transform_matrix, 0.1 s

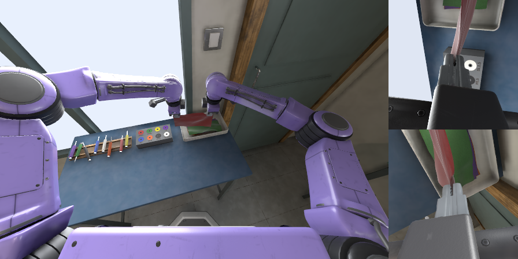R 602 -79 179, 27 2 -96, 96 5 27, 2. L 592 89 178, 27 2 -96, -96 -4 -28, 2. Base. Head 0 52. Camera 125 0 653, 62 0 -79, 0 -100 0
right matrix: -0.053 0.961 0.272 0.602 0.999 0.050 0.018 -0.079 0.004 0.272 -0.962 0.179; gripper: 0.002
left matrix: 0.049 -0.960 0.275 0.592 -0.999 -0.045 0.022 0.089 -0.009 -0.276 -0.961 0.178; gripper: 0.002
base: 0.000 0.000 0.000
head: 0.000 0.908

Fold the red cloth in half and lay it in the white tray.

right matrix: -0.139 0.932 0.336 0.643 0.990 0.132 0.044 -0.103 -0.003 0.338 -0.941 0.176; gripper: 0.001
left matrix: 0.140 -0.932 0.334 0.617 -0.990 -0.131 0.050 0.065 -0.003 -0.338 -0.941 0.176; gripper: 0.001
head: -0.003 0.910
